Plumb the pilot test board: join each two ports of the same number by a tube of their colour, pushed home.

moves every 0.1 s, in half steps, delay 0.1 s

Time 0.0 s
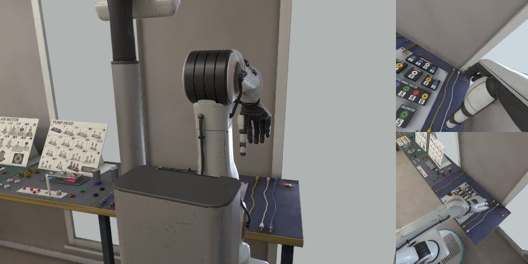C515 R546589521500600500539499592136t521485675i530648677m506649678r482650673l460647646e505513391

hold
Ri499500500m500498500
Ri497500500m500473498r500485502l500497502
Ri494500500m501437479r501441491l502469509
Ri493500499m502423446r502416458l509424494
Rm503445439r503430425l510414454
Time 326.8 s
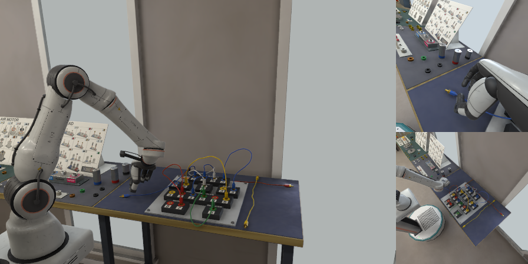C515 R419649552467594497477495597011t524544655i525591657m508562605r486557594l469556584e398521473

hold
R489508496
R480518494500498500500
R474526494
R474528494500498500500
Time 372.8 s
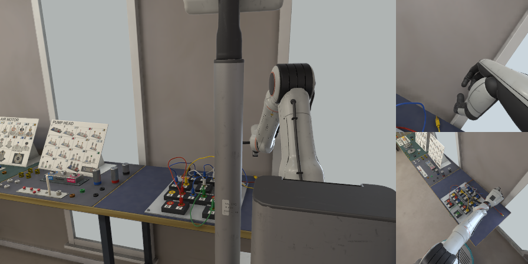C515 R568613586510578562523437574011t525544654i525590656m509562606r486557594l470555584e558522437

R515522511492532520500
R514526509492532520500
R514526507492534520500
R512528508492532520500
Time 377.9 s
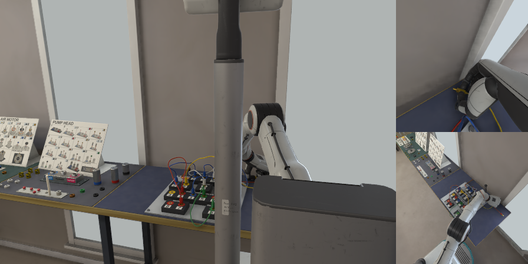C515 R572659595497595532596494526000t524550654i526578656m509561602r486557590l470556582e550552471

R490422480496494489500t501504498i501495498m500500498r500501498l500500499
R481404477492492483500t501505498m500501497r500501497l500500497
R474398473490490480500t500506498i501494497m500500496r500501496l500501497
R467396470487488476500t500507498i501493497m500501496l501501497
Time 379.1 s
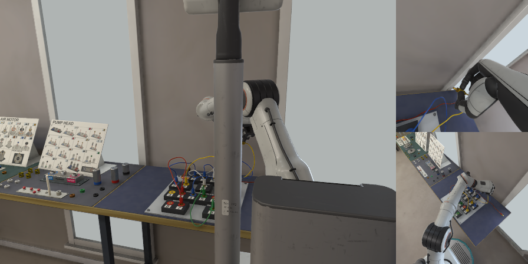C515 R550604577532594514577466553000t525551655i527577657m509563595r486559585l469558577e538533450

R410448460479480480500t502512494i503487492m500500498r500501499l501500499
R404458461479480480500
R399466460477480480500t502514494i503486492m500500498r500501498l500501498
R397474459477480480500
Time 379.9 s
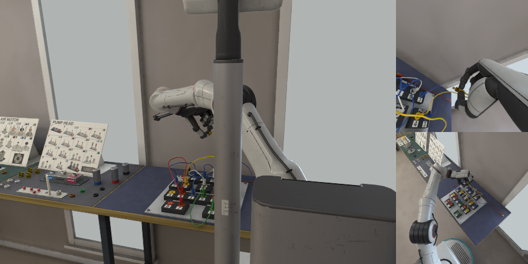C515 R509588561558581501546467582000t525551655i532577657m510563591r486560582l469559574e521536446

R397512467484478483500
R397522467486478483500
R395532469488478482500
R400540470488478482500t504517491m500500499r499501499l500501499
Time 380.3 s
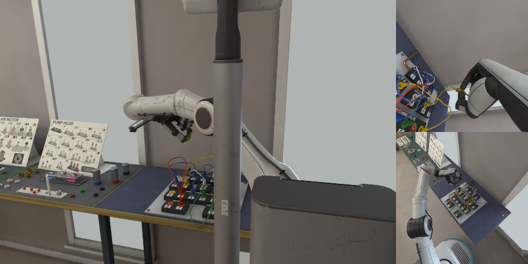C515 R486590554569572502527472592000t524551655i526577658m510564590r486561580l469559573e508545446

R406550473488478482500
R413560478488478482500
R422574480486478483500
R446588487483478479500
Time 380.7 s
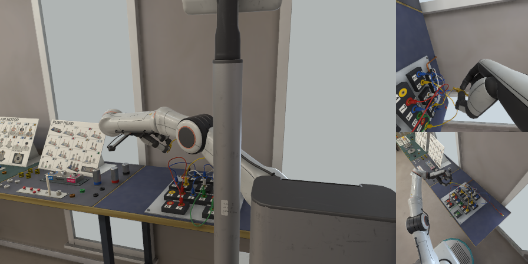C515 R465600549578562507508479597000t524551655i526577657m510564589r485561579l469560572e496558445

R474596493480480476500
R509600502478484474500
R537598509480488476500
R553588511483492479500
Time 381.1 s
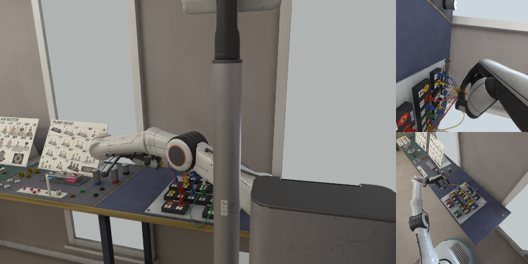C515 R459620547587548510491494599000t524551655i526577657m510564589r485561579l469560572e490570446

R553576507486494484500
R540560504492496491500
R525542503497498497500
R512522499
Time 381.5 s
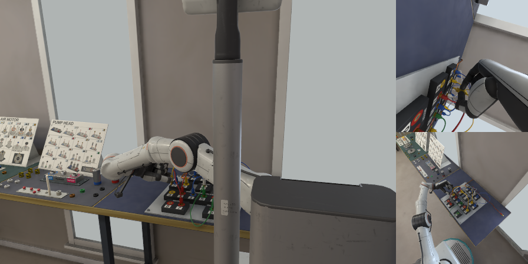C515 R469636549592537510487506599000t524551655i526577657m510564589r485561579l469560572e491571449

Rt503513493i503488492m500500499r500500499
Rt503511495i502490494
Rt502508496i501492495
hold
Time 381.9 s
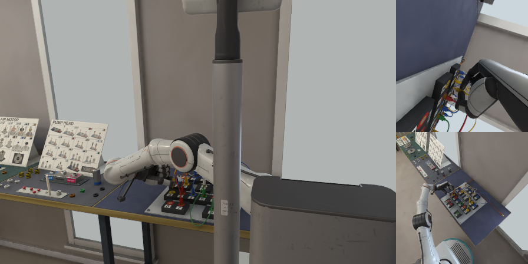C515 R470639550593536510486506599000t524551655i527577657m510564589r486561579l469560572e492571449

R502498500
hold
hold
R495508497498500498500
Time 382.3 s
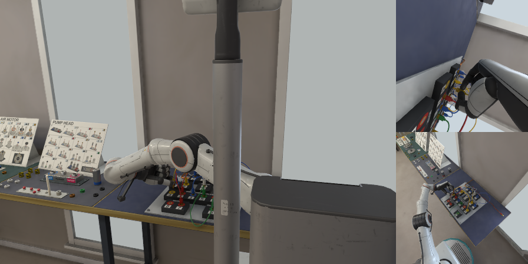C515 R470639550592537510486506599000t524551655i526577657m510564589r486561579l469560572e492571449

R491518498497498495500
R493520497t503509495
R500516498t502509496
R502510498
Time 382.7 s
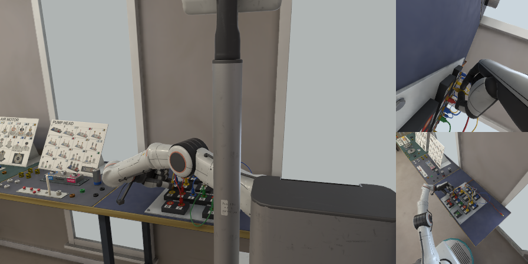C515 R469643550593534510486508599000t525551655i526577657m510564589r486561579l469560572e490576450

R502508498
R502506498
R502504498
hold
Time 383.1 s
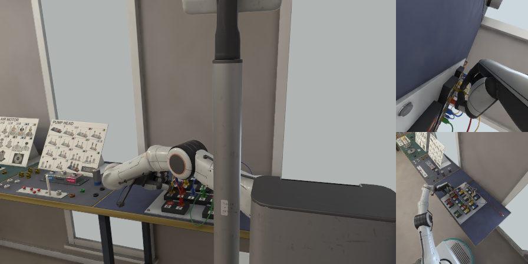C515 R469645550593534511486508599000t525551655i526577657m510564589r486561579l469560572e490577450

R502502498t502511495i502490495
Rt502513494i502488494
Rt503514493i503487492
Rt503519490i504483489m500500501r500500501
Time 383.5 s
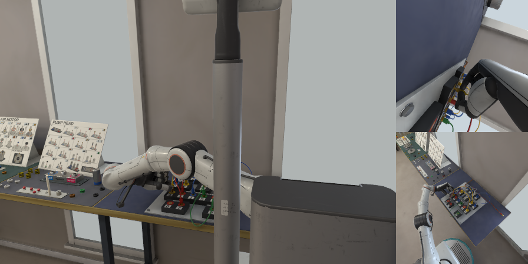C515 R468645550593534511486508599000t525551655i526577657m510564589r486561579l469560572e490577450

R503504497t505529483i506474481m500500502l501499501
R503506495t505534479i507469477
R503510495t506535478i508468476m499500500
R503512495r500500499
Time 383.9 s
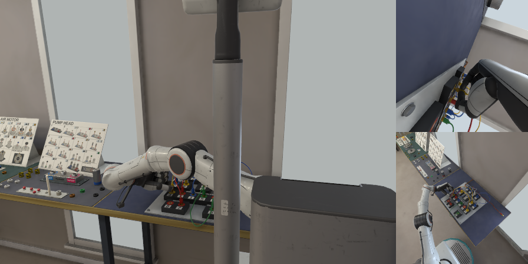C515 R468645549593534511486508599000t525552655i526577657m510564590r486561580l469559573e490577450

R505512495m500500499l500501499
R505516495
R505516495
hold
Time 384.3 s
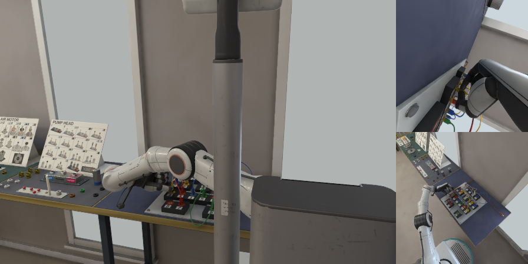C515 R469646549593535511486507599000t524552655i526578658m509564589r486561579l469560572e490577450

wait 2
R503506497t506531481i507470479
R502500500t502515493i503485492
R502498500t500500499i500499500
R502496500498500502500t500499500i500501500
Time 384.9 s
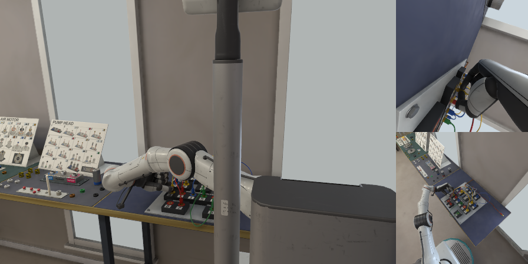C515 R468646549593535511486508599000t524552655i526578658m509564589r486561579l468560572e490578450

R504492499499502515500t500498500i500502500
R508486498500502529500t500498500i500503500
R510480498502502536500t500496500i499504500
R508478498500502539500t500492500i499510499m500499507r500500504l501498505
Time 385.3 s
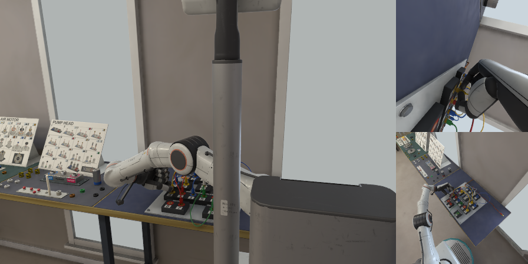C515 R468646549589544510486507599001t524550655i526580658m509564589r486561579l468560572e492571450

R505480497500502539500t500493499i499510498m500497510r500498505l500499505
R507480496500502539500t500498499i499505499m499499512r500497510l501497508
R507482496499502535500t500502500i500499500m499500508r500499506l500499505
R506482499500502527500t500503500m500500503r500500505l500500502
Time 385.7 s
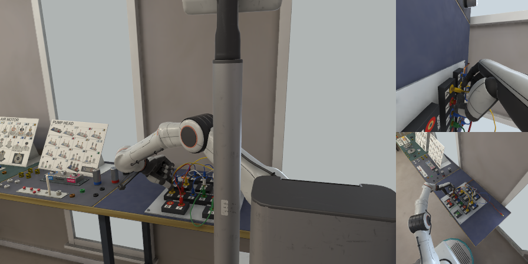C515 R469643549573567509486502599011t524543655i525590656m509561599r486559585l469558578e500554447

R504488499499500516500m500500503r500500503l501500502
R502492498500500508500r500500503l501500502
Rm500501503r500500503
Rr500499502l500499502
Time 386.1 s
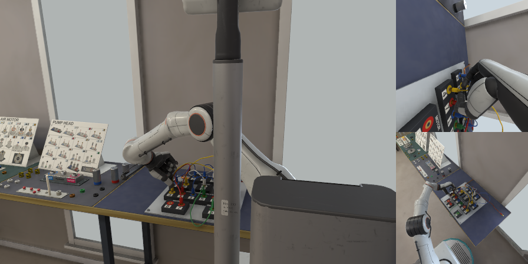C515 R469642549563577509486500599008t524546655i525588657m509561604r486558591l469557582e505547445

hold
Rr500499501
Rt500502500i500497500l501499501
R502496500t500504500i500495500
Rt500504500i501494500l501500501
R502496498t500504500i501494500
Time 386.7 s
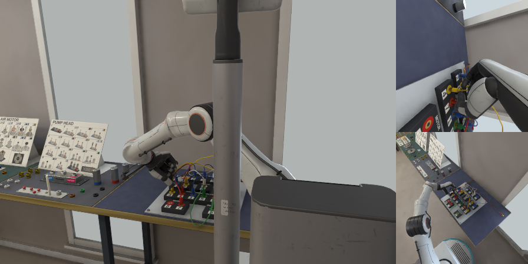C515 R469641549563577509486500599005t524548655i525586657m509562605r486557594l470555584e505547445

Rt500503500i501494500
R502502498t500503500i500494500
R502506498t500503500i500494500
R502508498t500504500i501494499
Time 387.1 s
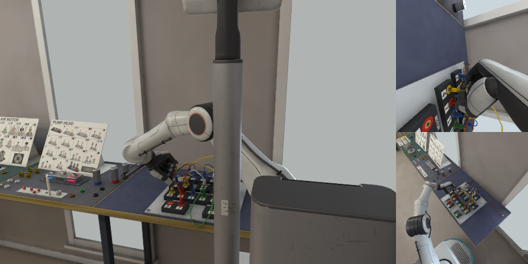C515 R469641549563577509486500599000t524552655i526579657m509562605r486557594l470556585e505547445

R502506498t500504500i501494499
R501508496t500504500i501494499
R501510494t500505500
R503516493500500500500t501506496i501494496m500500499r500500499l500500499
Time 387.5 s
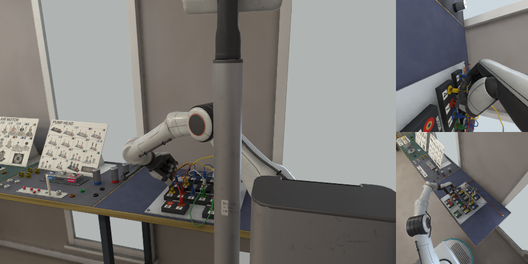C515 R469642549563577509486500599000t524555655i527574657m509562605r486557594l470556585e505548446

R505522493t503519489i504481488m500500496r500501496l500500497
R507528492t505530480i507471478m500499495r500500496l501500496
R509530492t505533479i507469477m500500495r500500496l501501496
R509528494m500500495r500500496l501501496
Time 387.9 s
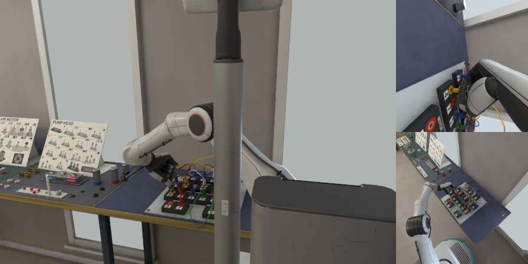C515 R469644549563577509486499599000t525556654i527573656m509562602r486557591l470556582e505548445

R510532492m500500496r500500496l501501496
R510534492m500500496r500501496
Rm500500496r499501496l500501497
Rm500500496r499501496l500501497
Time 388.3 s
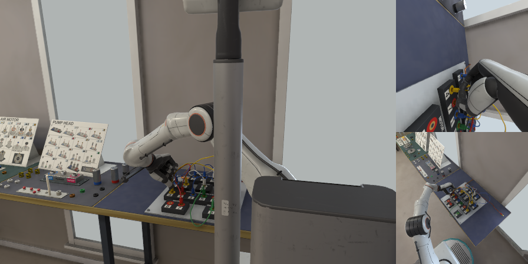C515 R469644549562577510486498599000t525557653i527573655m509562596r486557586l471557577e505547445

Rm500500496r499501496l500501497
Rm500501496r500501497l500501497
Rr500502498
Rm500502498r500502498l500501499
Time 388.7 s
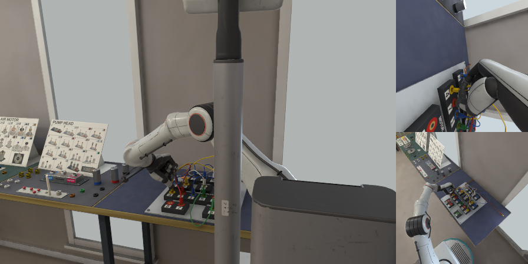C515 R469644549562578510486498599000t525557653i527573655m510562591r486558581l469558573e505547445

hold
Rr499502499
hold
hold
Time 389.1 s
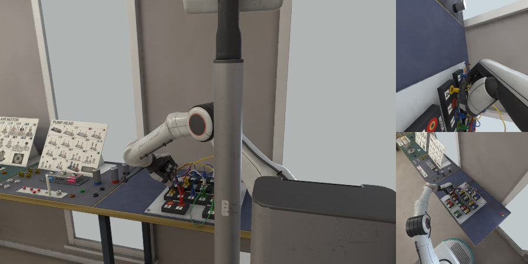C515 R469644549562578510486498599000t525557653i527573655m510564589r485561580l469559572e505547445

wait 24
R507522494t505531480i507470478
R503510497t503520488i504481487m499500503r500499502l501499502
R502504500t500500497i500502497m499498510r500498505l501497508
R502498500t500487502i498515501m499499510r500497511l501498508
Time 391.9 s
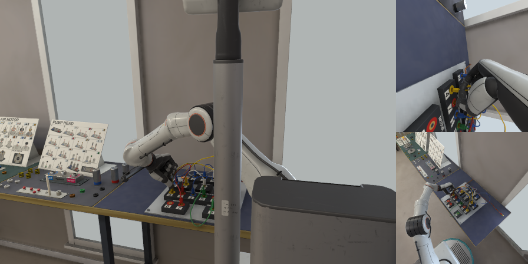C515 R469644549563577509486500599000t525557654i527573656m509564590r485561580l469559573e505548445

R502496500t499485501i497517501m500499506r500498507l500498505
R500492500t500486502i497517503m500500503l500500502
R493478495502500502500t500495500i499505501m500500503r500500503l500500502
R484458493505498503500t501500500m500500503
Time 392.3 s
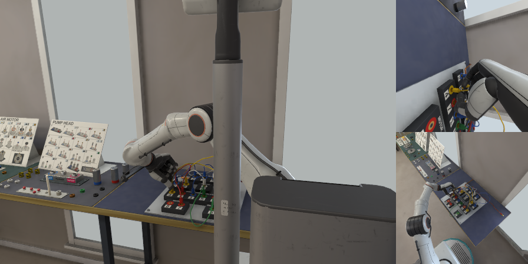C515 R469643549563577509486500599012t524543655i525590656m509562599r486558589l469556580e505548446

R476430491508496507500t500502500i500497500m500500503r500500503l501500502
R476414491513494512500m500500503r500499502l501500502
R479400490518492517500m500500503r500499502
R488402490518492519500l501499501
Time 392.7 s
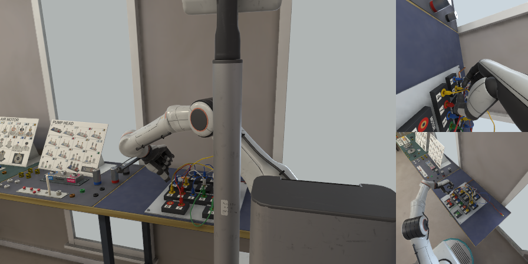C515 R464630548559579515483493598012t525543655i524590657m509562603r486558593l469556583e507542441

R494438493513496514500l501499501
R499480496m500500501
R502502498500500500500
R502502500
